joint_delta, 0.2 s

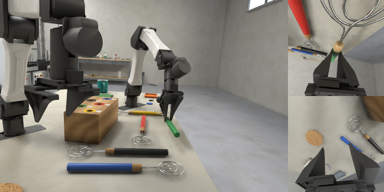R joints 2 19 77 84 93 -3, 375 -301 146, 1 -5 -100, -8 100 -5, 75. L joints 20 13 109 27 73 -18, 427 126 53, 36 -44 -82, 70 71 -8, 19. Camera 835 -511 298, -63 75 -20, 76 65 5

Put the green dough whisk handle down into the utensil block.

L498500486526482530490
